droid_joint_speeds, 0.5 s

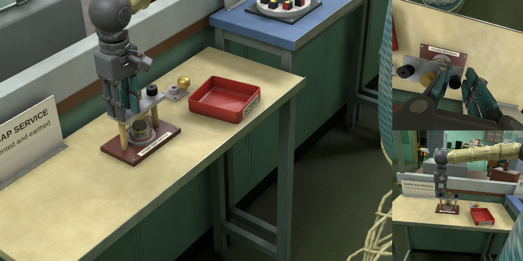R joints 97 11 77 91 97 79 -84, 718 165 135, 1 0 -100, 30 95 0, 30. Torso joints 678. Base. Camera 11 1174 918, 38 -72 -58, -90 -43 -6

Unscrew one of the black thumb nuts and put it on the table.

[0.04, -0.05, -0.06, -0.08, 0.06, -0.06, 1.95, 0.73, 0.000, 0.000, 0.000, 0.000]
